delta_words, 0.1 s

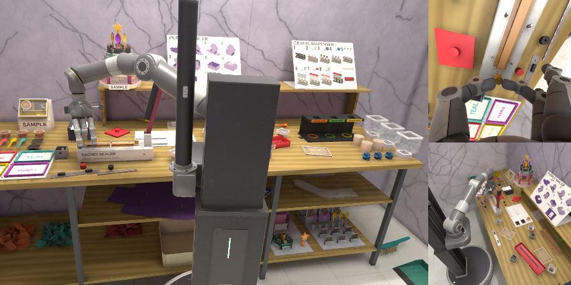R -554 630 1409, 6 99 -11, 49 -12 -86, 10, tips 0 -19 158, 30 95 177, 0 14 160, -30 94 176. Base. Camera 739, 3 40 92, 100 -7 0

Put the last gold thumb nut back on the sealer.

R left 1 down 1 near 1 tipnear 1 close 10t500506497i500500500m500490495r500500500
